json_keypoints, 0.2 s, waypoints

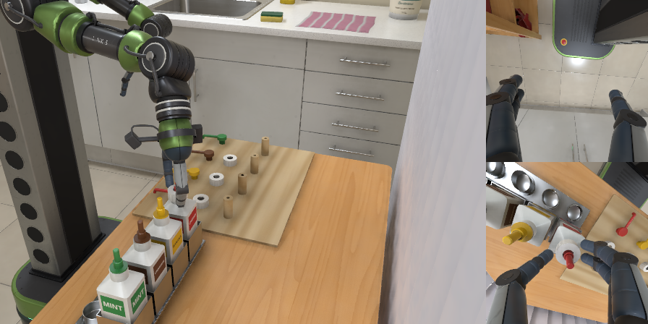R 535 -374 915, -6 6 -100, -56 83 8, 41, tips 0 -29 145, 12 29 147, -12 28 146. L 121 222 820, 0 0 -100, -100 0 0, 126, tips 0 75 145, 12 -74 147, -12 -74 147. Base. Camera 871 -1015 1394, -27 82 -50, 95 31 1
{"right": {"points": [542.0, -380.5, 1034.5, 552.2, -398.9, 912.6, 518.3, -348.6, 917.3], "thumb": [0.0, -29.4, 145.1], "index": [11.5, 28.5, 146.5], "middle": [-11.5, 28.4, 146.4]}, "left": {"points": [121.8, 221.8, 939.8, 48.4, 221.8, 820.0, 194.5, 221.8, 819.6], "thumb": [0.0, 75.2, 145.4], "index": [11.5, -74.1, 146.5], "middle": [-11.5, -74.1, 146.5]}, "base": [0.0, 0.0, 0.000]}

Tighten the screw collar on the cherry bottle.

{"right": {"points": [542.8, -378.7, 1034.9, 560.4, -392.1, 913.2, 511.9, -356.3, 917.2], "thumb": [0.0, -29.5, 145.1], "index": [11.5, 28.7, 146.5], "middle": [-11.5, 28.4, 146.3]}, "left": {"points": [121.8, 221.6, 939.8, 48.5, 221.7, 820.0, 194.6, 221.7, 819.7]}, "base": [0.1, 0.0, 0.000]}
